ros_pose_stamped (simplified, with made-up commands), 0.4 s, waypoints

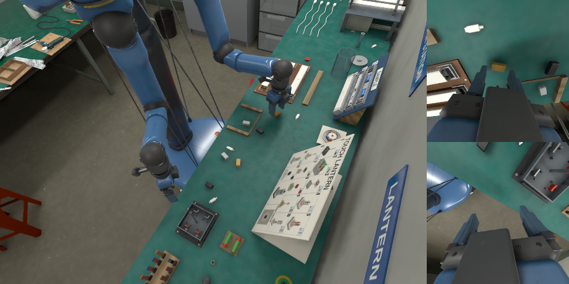R 268 -424 68, 3 -4 -100, 67 -74 5, 94. L 465 108 37, 0 0 -100, -40 -92 0, 48. Base. Camera 670 -611 908, -36 42 -83, 86 49 -12
right_pose: {position: {x: 0.2681, y: -0.4238, z: 0.0678}, orientation: {x: 0.932, y: 0.361, z: 0.009, w: 0.023}}
right_gripper: {position: 0.0940}
left_pose: {position: {x: 0.4654, y: 0.1084, z: 0.0369}, orientation: {x: 0.979, y: -0.205, z: -0.002, w: 0.001}}
left_gripper: {position: 0.0478}
base: {forward: 0.0000, left: 0.0000, turn_left: 0.000}

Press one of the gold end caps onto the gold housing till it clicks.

right_pose: {position: {x: 0.2682, y: -0.4238, z: 0.0677}, orientation: {x: 0.932, y: 0.361, z: 0.009, w: 0.023}}
left_pose: {position: {x: 0.4656, y: 0.1077, z: 0.0305}, orientation: {x: 0.979, y: -0.206, z: -0.002, w: 0.002}}
